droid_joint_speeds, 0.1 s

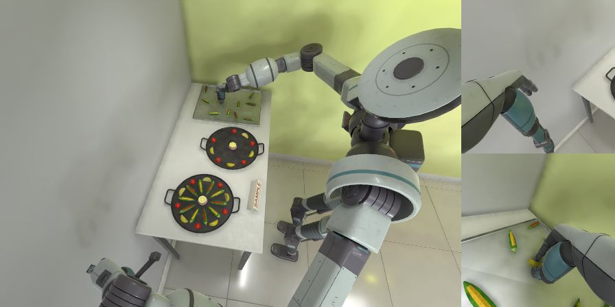R joints 91 56 -96 87 40 -65 100, 805 -453 885, 10 7 -99, 66 -75 2, 7, tips 21 38 154, 23 78 155, 9 54 93. L joints 35 65 11 95 65 -84 0, 638 659 1150, 0 0 -100, -100 0 0, 119, tips 21 13 152, 30 -130 154, 6 -130 154. Torso joints 522. Base. Camera 333 611 1925, 19 -54 -82, -93 -37 3

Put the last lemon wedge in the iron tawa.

[0.00, 0.00, 0.00, 0.00, 0.00, 0.00, 0.00, 1.00, -0.001, 0.030, -0.009, 0.001, -0.009, 0.000, 0.000, 0.000, 0.000, 0.00, 0.00, 0.00, 0.00, 0.00, 0.00, 0.00, 0.00, 0.000, 0.000, 0.000, 0.000, 0.000, 0.000, 0.000, 0.000, 0.000, 0.000, 0.000, 0.000, 0.00]
